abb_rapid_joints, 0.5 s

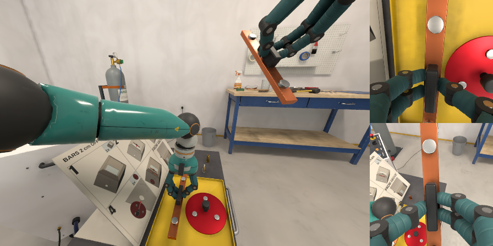R joints 79 73 -42 139 -122 86 -18, 473 -168 1117, 76 14 -64, 18 -98 0, 8, tips 0 -12 145, 12 13 146, -12 13 146. L joints 75 12 -72 49 -112 80 -45, 506 15 709, -5 9 -99, -14 -99 -8, 9, tips 0 14 145, 12 -12 146, -12 -12 146. Torso joints 472. Base. Head 0 20. Camera 201 0 1064, 94 0 -34, 0 -100 0
T_ROB_R: MoveAbsJ [78.8,73.1,-42.3,138.9,-122.1,86.0,-18.4], vmax, fine, tool0;
T_ROB_R: g_MoveTo 8.1;
T_ROB_R: Set_thumb [0.0,-12.4,144.6];
T_ROB_R: Set_index [11.5,12.8,145.9];
T_ROB_R: Set_middle [-11.5,12.7,146.1];
T_ROB_L: MoveAbsJ [75.4,11.8,-72.4,49.4,-112.4,80.0,-44.6], vmax, fine, tool0;
T_ROB_L: g_MoveTo 9.0;
T_ROB_L: Set_thumb [0.0,13.8,145.1];
T_ROB_L: Set_index [11.5,-12.2,146.3];
T_ROB_L: Set_middle [-11.5,-12.4,146.5];
Set_torso [471.8];
Set_base [0.0,0.0,0.0];
Set_head [-0.1,19.9];

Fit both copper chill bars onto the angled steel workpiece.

T_ROB_R: MoveAbsJ [78.7,73.2,-42.2,139.1,-122.1,86.0,-18.3], vmax, fine, tool0;
T_ROB_R: g_MoveTo 0.0;
T_ROB_R: Set_thumb [0.0,8.8,134.2];
T_ROB_R: Set_index [11.5,-7.0,136.0];
T_ROB_R: Set_middle [-11.5,-7.0,137.1];
T_ROB_L: MoveAbsJ [78.4,27.5,-69.8,84.9,-116.9,85.8,-26.5], vmax, fine, tool0;
T_ROB_L: g_MoveTo 0.0;
T_ROB_L: Set_thumb [0.0,-4.4,137.0];
T_ROB_L: Set_index [11.5,0.9,141.2];
T_ROB_L: Set_middle [-11.5,2.6,140.5];
Set_base [-0.1,-0.1,0.0];
